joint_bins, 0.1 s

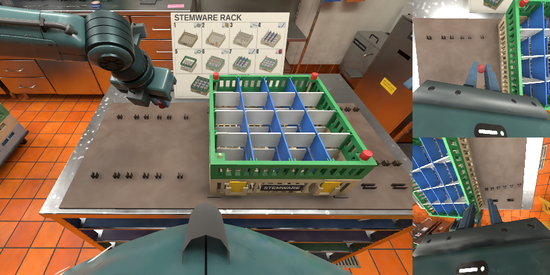R joints 113 65 -109 63 118 -97 0, 487 -463 249, 0 34 -94, -1 -94 -34, 28. L joints 113 38 -112 115 76 -62 66, 499 108 200, 48 -13 -87, -27 -96 0, 16. Torso joints 467. Base. Head 0 48. Camera 108 0 503, 67 0 -74, 0 -100 0

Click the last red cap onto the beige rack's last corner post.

128 128 128 128 128 128 128 65 129 117 131 136 125 122 147 1 128 128 128 128 128 128
